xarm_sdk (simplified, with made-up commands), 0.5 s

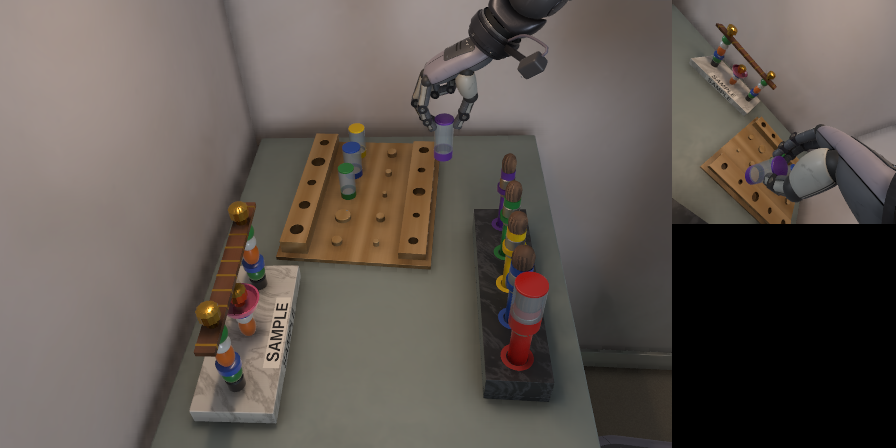R 501 -184 239, 1 0 -100, 100 -2 1, 19, tips 13 24 104, 20 55 105, 5 56 105, -8 36 47. Base. Camera 475 486 687, 21 -70 -68, -98 -19 -10
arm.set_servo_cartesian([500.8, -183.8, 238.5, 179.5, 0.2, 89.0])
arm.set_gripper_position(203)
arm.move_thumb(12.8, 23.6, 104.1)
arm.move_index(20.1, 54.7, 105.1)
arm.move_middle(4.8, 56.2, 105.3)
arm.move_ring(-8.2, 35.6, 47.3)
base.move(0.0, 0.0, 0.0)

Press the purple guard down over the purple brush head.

arm.set_servo_cartesian([411.5, -191.9, 252.0, 179.6, 0.1, 89.7])
arm.set_gripper_position(46)
arm.move_thumb(13.7, 34.0, 101.4)
arm.move_index(19.2, 49.6, 103.8)
arm.move_middle(4.8, 51.1, 103.7)
arm.move_ring(-8.2, 34.9, 47.9)
base.move(0.3, 0.0, 0.0)
